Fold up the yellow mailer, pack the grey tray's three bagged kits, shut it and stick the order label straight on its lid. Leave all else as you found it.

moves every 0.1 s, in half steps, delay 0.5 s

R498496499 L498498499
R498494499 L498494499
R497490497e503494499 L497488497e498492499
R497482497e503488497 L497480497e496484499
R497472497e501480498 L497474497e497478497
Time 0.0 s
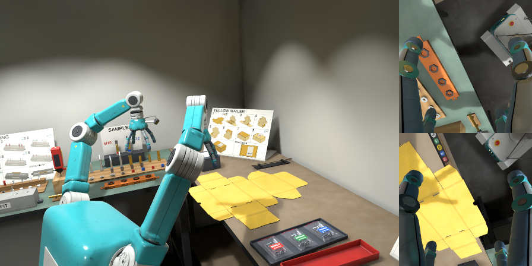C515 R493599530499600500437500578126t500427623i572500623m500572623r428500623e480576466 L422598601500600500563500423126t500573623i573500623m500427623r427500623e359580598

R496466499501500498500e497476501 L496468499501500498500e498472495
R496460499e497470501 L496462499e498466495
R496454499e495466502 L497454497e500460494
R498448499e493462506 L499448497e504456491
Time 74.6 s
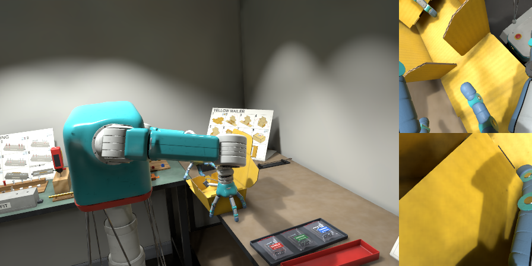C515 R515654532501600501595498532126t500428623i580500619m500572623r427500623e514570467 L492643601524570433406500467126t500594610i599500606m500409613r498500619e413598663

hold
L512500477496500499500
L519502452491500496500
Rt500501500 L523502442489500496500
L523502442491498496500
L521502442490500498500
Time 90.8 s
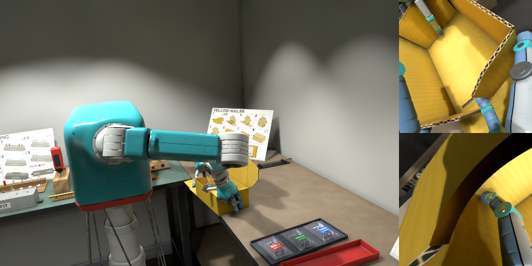C515 R521652532525596512589472537000t500525608i536500630m500527631r487500630e515566463 L500644582527561426406500466126t500581620i599500606m500419618r473500623e420607654

R498494499
hold
hold
Lr501500500
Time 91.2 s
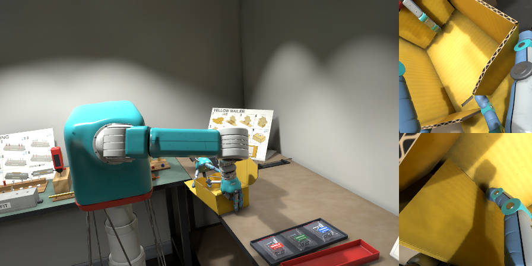C515 R521648532506600502591494541000t500525608i544500627m500527631r491500629e515564466 L499644582527561426406500466126t500582620i599500606m500419619r473500623e420607654

Rt500501500i487500503m500490499r492500502
Rt500499501i474500503
Ri473500501m500489498
Rt500500499i477500498
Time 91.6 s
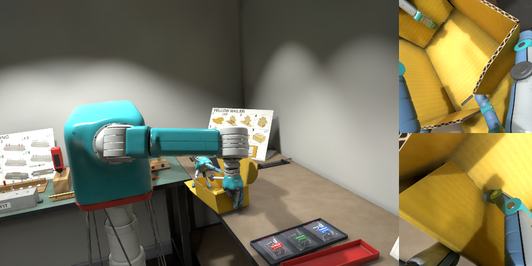C515 R521647531500600500591500541000t500525608i540500627m500527631r491500629e515564466 L499644582527561426406500466126t500582619i599500606m500420619r472500624e420607654

Rt500500499m500489498
Ri487500497m500489497
Ri489500497m500488497
Rt500501500m500487497
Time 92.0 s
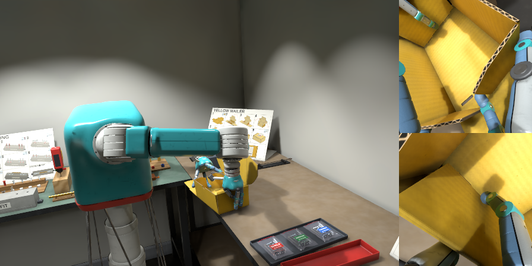C515 R521648531500600500591500541000t500523610i528500631m500528632r487500630e515564466 L499644582527561426406500466126t500582619i599500606m500420619r473500624e420607654

Ri488500497m500486496
Rt500501499i486500496m500485496r500500499
R498506499i488500497
R498512499t500501499m500484495
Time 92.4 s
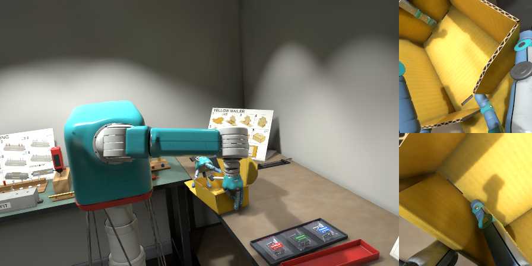C515 R521648531500600500591500541000t500522610i519500631m500525631r486500630e515564466 L500644582527561426406500466126t500582619i599500606m500420619r473500624e420607654

Ri489500497m500484495r494500501
Ri488500497m500486496
R498498499500500500500i487500497m500486496 Lr500500499
R497504501t500502498i488500497 Lr499500499
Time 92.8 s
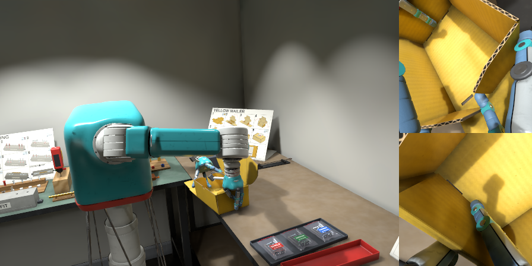C515 R521648531500600500591500541000t500522610i519500631m500524631r489500629e515564466 L499644582527561426406500466126t500582619i599500606m500421619r473500624e420607654

R497514501498498499500t500503498i488500497m500485495
R497520501t500504497
R497524501t500503497 Lr499500501
R498524499496498499500m500485495
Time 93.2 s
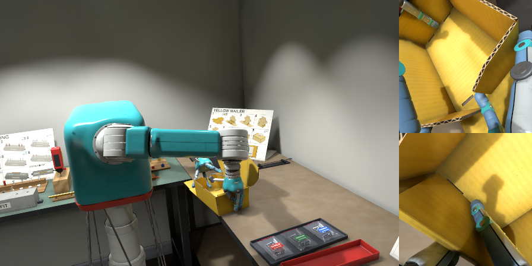C515 R521649531499600501592500540000t500522610i519500631m500523630r488500629e515565466 L499644582527561426406500466126t500582619i599500606m500421619r473500624e420607654

Rt500500496i488500496m500484494
Rt500500497i488500496m500485494
Rt500500497i488500496
Ri489500496 Lt500495502m500502502r501500500
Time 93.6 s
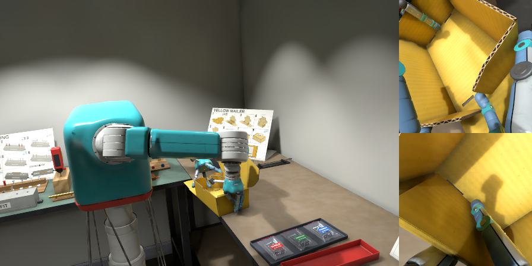C515 R521652532500600502591500540000t500523610i519500631m500523630r488500630e515567466 L499644582527561426406500466126t500582620i599500606m500421619r472500623e420607654

Rt500500498i486500495 Lt500495500m500514505
Lt500498498
Lt500495499r501500500
Rt500501499 Lt500486502
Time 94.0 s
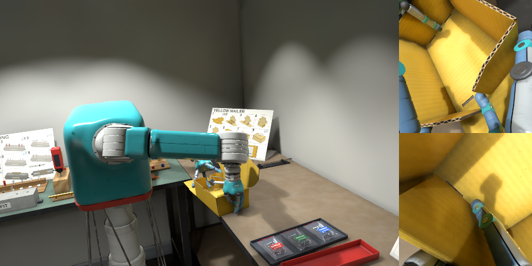C515 R521652532500600502591499541000t500521609i520500631m500521628r488500630e515567466 L499644582527561426406500466126t500582620i599500606m500421619r472500624e420607654

Ri486500495 Lt500482504
Ri485500495 Lt500485504
hold
hold
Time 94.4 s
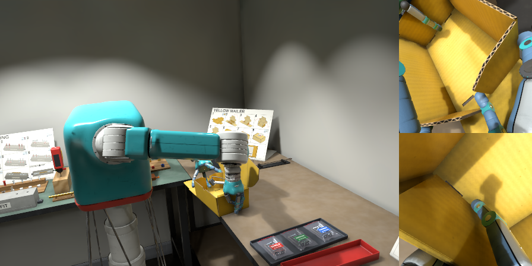C515 R521652532499600503591499541000t500520608i520500631m500519628r488500630e515568466 L499644582527561426406500466126t500581617i599500606m500424620r473500624e420607654

hold
Ri484500495
Rt500494506i499500500m500504500
Rt500487511i507500501m500511501r486500502
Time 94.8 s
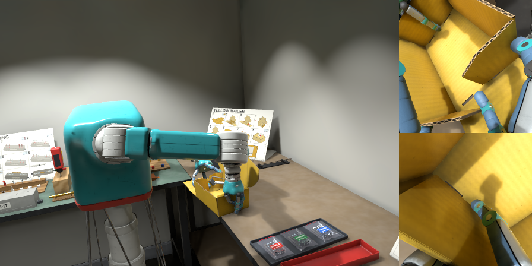C515 R521652532500600502591499541000t500520608i520500630m500519628r488500630e515568466 L499644582526562426406500467126t500573619i599500606m500423620r473500624e420607654

Rt500467520i524500501m500529501r468500502
Rt500447520i543500497m500543499r452500498
Rt500428508i547500495m500545494r452500494
Rt500441496m500533492r462500490
Rt500465493m500518494r477500492
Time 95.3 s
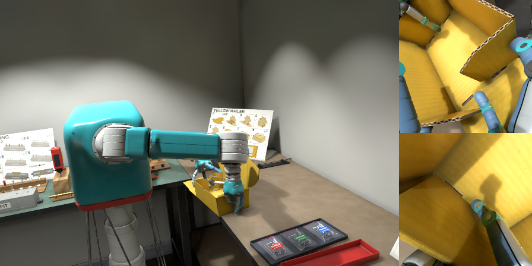C515 R521652532500600502591499541000t500518610i520500631m500521628r487500630e515567466 L499644582526562426406500467126t500573619i599500606m500423620r473500624e420607654

Rt500483494i527500491m500509496r488500494 Lr501500500
R497504501t500488495i520500492 Lr501500499
Rt500491495i515500493m500501499
R497498501t500495495i502500498r498500499
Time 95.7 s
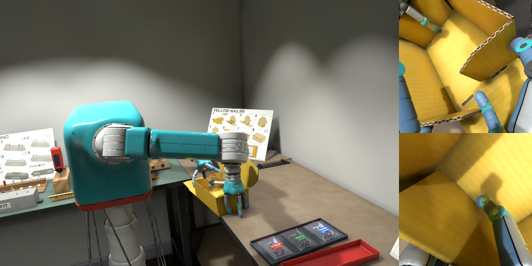C515 R521652531500600501591499541099t500452632i543500630m500564627r445500630e515568466 L499644582526562425405500467126t500572619i599500606m500424620r472500624e420607654

R496478494509498504500t500496496i495500502m500499500 Lr502500499
R493454484522496511500t500500497i493500503m500498500
R493442480529494514500t500503501i494500503m500497501 Lt500493502r503500500
R495446481532492513500t500505503m500497501 Lr501500501
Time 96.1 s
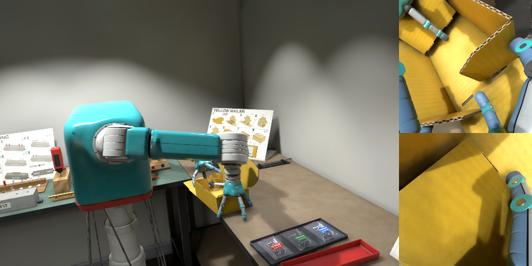C515 R521654531500600501591500541126t500425623i577500621m500576622r429500624e515568467 L499644582526561425406500467126t500572619i599500606m500424620r472500624e420607654

R500454485532488511500t500505504i496500502m500497501
R503460486530484510500i499500501 Lr501500501
R503466488531484508500m500498501 Lr502500500
R502470490529484507500m500499501 Lr503500499
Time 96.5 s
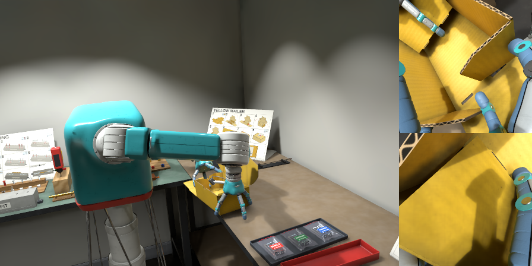C515 R520648529495599511590500543126t500421619i576500622m500575622r427500623e515566456 L500644582526561425406500467126t500571620i599500606m500425621r472500623e420607654

R502476494527480502500e488506465 L498498499r505500498
R502482501523476496500e490510477
R499488504521474491500m500501500e491514484
R498492506518472488500
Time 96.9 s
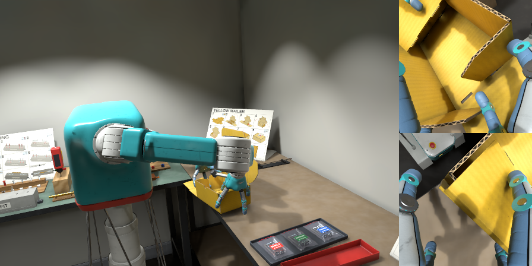C515 R520639527485593533586496551126t500427623i572500624m500572623r427500623e512566442 L500644582526561426406500466126t500570620i599500606m500425621r472500625e420607654

R494496509518470488500
R493496512518468488500
R490498513516468487500
R487500516516468487500m500494503 Lr498500501
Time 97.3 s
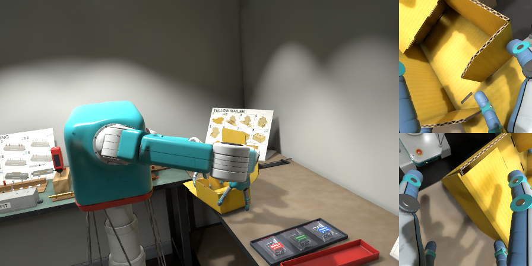C515 R521634526478585548576484563126t500427623i573500624m500572623r427500623e510568436 L499644582527561426406500466126t500570620i599500606m500425621r474500623e420606654

R483500521516464487500m500492503
R479502526514462486500m500490504 Lr497500501
R472500532504468489500i495500502m500488505 Lr497500501
R465500540493476491500i493500502m500485506 Lr499500500
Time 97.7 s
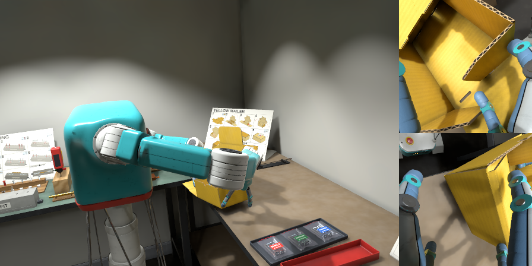C515 R522633527477581554563470572126t500427623i572500624m500578621r427500623e508571433 L499644583527562426406500466126t500571620i599500606m500424620r474500623e419606655

R456496549486480492500i491500503m500482507 Lr501500500
R454496555481482493500i490500504m500479509
R459504544i490500504m500475510 Lr503500499
R463512533i489500504m500471512 Lr504500499
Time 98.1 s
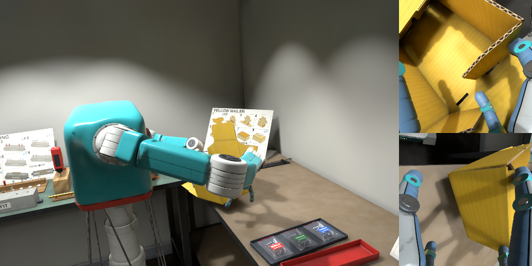C515 R522631530476576561547454575126t500427623i579500621m500582619r427500623e507575433 L498645583527563427406501466126t500572620i599500606m500423619r471500624e419606655

R467518523i488500505m500467513e515496547 Lr504500499
Ri488500505m500464513
Ri487500505m500461513
R469520518i486500505m500458513 Lr501500500
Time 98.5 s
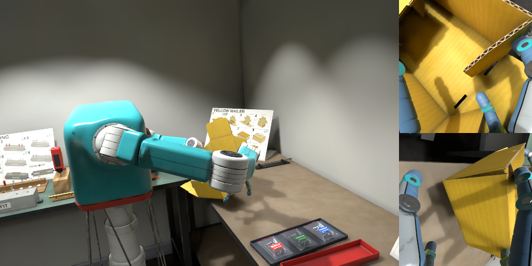C515 R520627536480578559546455576126t500427623i577500621m500586616r427500623e510572438 L498645585529562427407499463126t500575618i599500606m500420617r472500624e417606655

R472524510m500455513
R477526499487478499500i485500505m500453513
R481528493489478500500i484500506m500450513
R484526487489478500500m500449511
